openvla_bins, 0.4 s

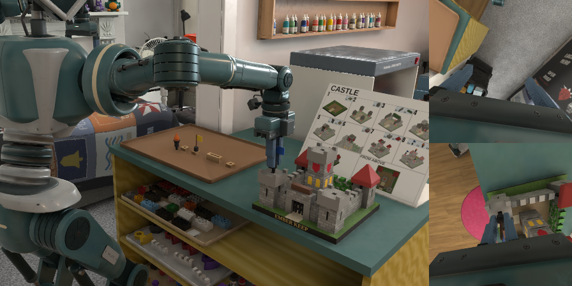R 150 45 1049, 2 95 31, 68 -24 70, 15. L -498 -334 1582, -2 94 33, -93 -14 35, 110. Base. Camera 1322, 2 -94 -33

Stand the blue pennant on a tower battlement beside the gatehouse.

128 129 128 129 129 127 23 128 128 128 128 128 128 255 128 128 128
